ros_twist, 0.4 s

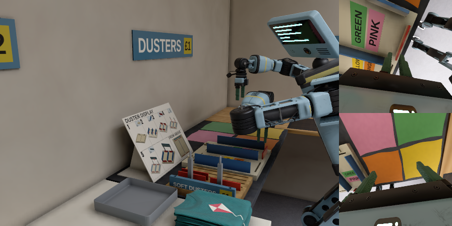R 545 -291 253, 0 1 -100, 0 -100 -1, 110. L 331 90 110, 1 -1 -100, -100 -10 -1, 20. Base. Camera 79 1514 551, 46 -86 -21, -88 -47 -1

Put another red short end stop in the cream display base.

right_twist: {linear: {x: 0.000, y: 0.000, z: 0.000}, angular: {x: 0.00, y: 0.00, z: 0.00}}
right_gripper: {position: 0.110}
left_twist: {linear: {x: 0.085, y: 0.162, z: 0.003}, angular: {x: 0.01, y: 0.01, z: 0.64}}
left_gripper: {position: 0.020}
cmd_vel: {linear: {x: 0.000, y: 0.000}, angular: {z: 0.000}}
